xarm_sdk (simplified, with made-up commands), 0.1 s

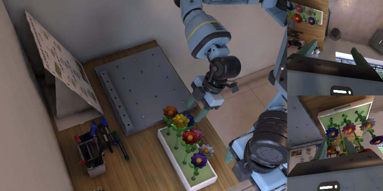R 411 -124 227, 39 0 -92, 1 100 0, 54. L 500 208 467, 0 0 -100, 0 100 0, 110. Base. Camera 812 362 1178, -24 -53 -81, -91 41 -1
right.set_servo_cartesian([410.8, -124.1, 227.3, 179.9, 23.3, 179.3])
right.set_gripper_position(419)
left.set_servo_cartesian([500.1, 207.6, 466.8, -179.9, 0.0, -179.9])
left.set_gripper_position(850)
base.move(0.0, 0.0, 0.0)

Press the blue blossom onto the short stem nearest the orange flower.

right.set_servo_cartesian([410.4, -106.5, 268.7, 180.1, 23.1, 179.3])
left.set_servo_cartesian([500.5, 207.7, 466.2, -179.9, -0.1, -179.9])
base.move(-0.2, -0.1, 0.0)
